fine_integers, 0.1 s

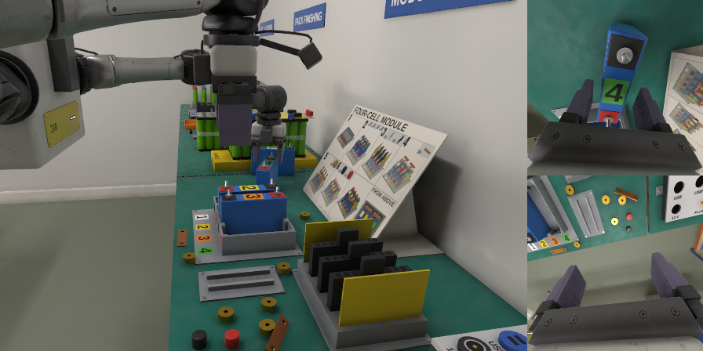R 441 -401 1064, 0 0 -100, 0 -100 0, 94. L 583 154 861, 0 0 -100, 94 -34 0, 58. Base. Camera 407 -902 1164, 15 94 -32, 99 -15 2
44051,-40096,106358,31408,3,5,9400,58321,15375,86066,-25699,-18011,-16,5794,0,0,0

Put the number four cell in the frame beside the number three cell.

44074,-40108,106344,31408,1,9,9400,58324,15373,83866,-25685,-17991,11,5794,0,4,0
